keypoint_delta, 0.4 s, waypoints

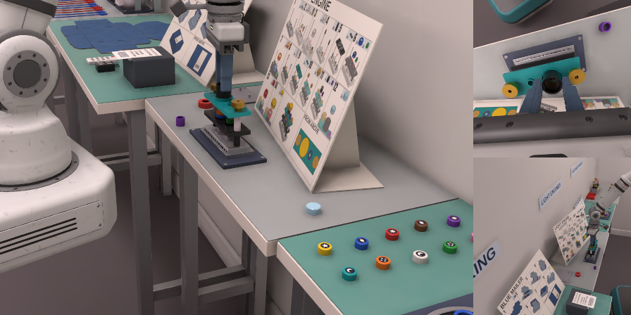R -17 349 1089, 0 100 0, -26 0 97, 29. Base. Camera 481, 1 42 91, 100 -2 0

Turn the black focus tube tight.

R501501500483500505513500495 B500500500
